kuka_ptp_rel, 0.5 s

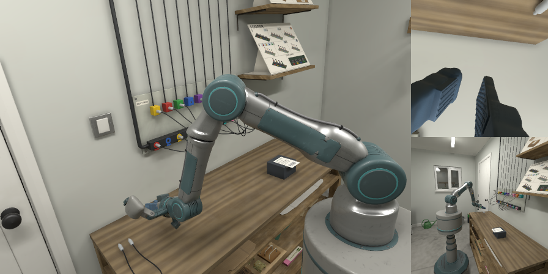R joints -31 54 109 35 -53 2, 686 268 136, 92 2 -39, 6 98 19, 21. Torso joints 247. Base. Camera -81 679 716, 67 -66 -35, -72 -69 -9

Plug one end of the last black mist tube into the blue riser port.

PTP_REL {A1 -1.05, A2 2.09, A3 -14.12, A4 19.40, A5 28.36, A6 -16.07}
